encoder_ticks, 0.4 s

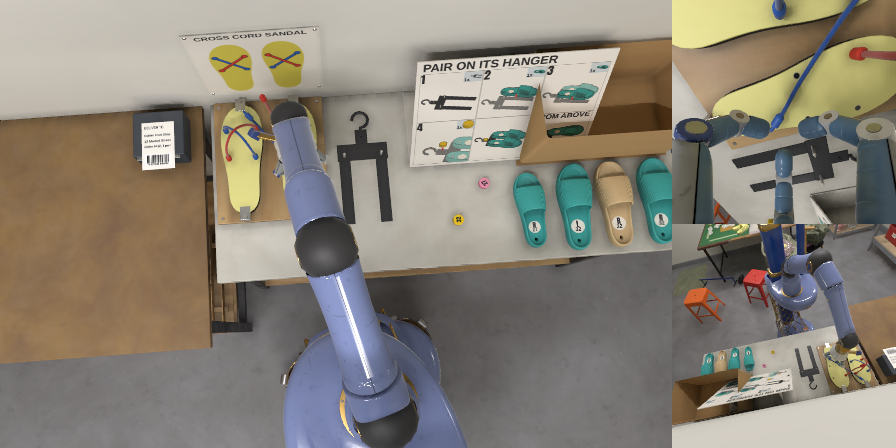R joints 1 53 -5 76 5 52 58, 623 -36 849, 0 0 -100, 43 -90 0, 31, tips 0 -24 132, 21 12 132, -21 12 133. Torso joints 539. Base. Camera 230 20 2160, 16 -6 -98, -37 -93 -1
2058,2648,1995,2912,2101,2637,2710,31,0,-24,132,21,12,132,-21,12,133,539,0,0,2048

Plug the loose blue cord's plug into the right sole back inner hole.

2062,2699,1995,2886,2106,2613,2713,31,0,-24,132,21,12,133,-20,12,133,539,0,0,2048
